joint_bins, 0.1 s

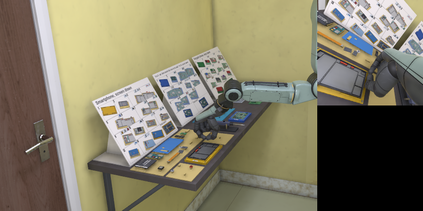R joints -26 -7 103 -22 -66 37, 504 145 27, 1 -1 -100, 99 -14 1, 0, tips 22 46 129, 25 66 131, 8 54 77, -13 51 69. Torso joints 770. Base. Camera -142 1501 649, 52 -80 -29, -85 -52 -9

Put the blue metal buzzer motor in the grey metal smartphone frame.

116 130 127 124 124 139 0 128 128 128 128 128 128 128 128 128 128 128 128 128 128 128 128
